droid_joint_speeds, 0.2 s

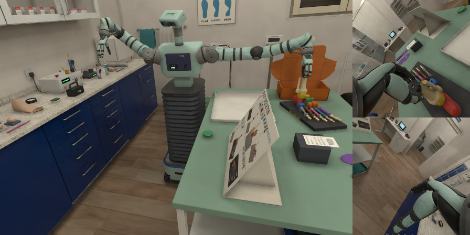R joints 49 129 -19 110 142 -79 42, 392 -400 396, 0 0 -100, 100 0 0, 81, tips 13 -10 103, 18 89 104, 3 90 105. L joints -3 87 54 34 115 -106 -20, 251 806 219, 0 1 -100, -99 -13 -1, 35, tips 14 -15 105, 18 -63 105, 3 -63 105. Torso joints 241. Base. Camera 1639 436 600, -86 -27 -44, -27 96 -8

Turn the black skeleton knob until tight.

[0.01, 0.01, -0.01, 0.00, 0.00, 0.00, 0.00, 0.00, 0.000, 0.000, 0.000, 0.000, 0.000, 0.000, 0.000, 0.000, 0.000, -0.64, -0.27, 0.35, 0.82, -0.29, 0.45, 0.80, 0.56, 0.000, 0.000, 0.000, 0.000, 0.000, 0.000, 0.000, 0.000, 0.000, 0.000, 0.000, 0.000, 0.00]
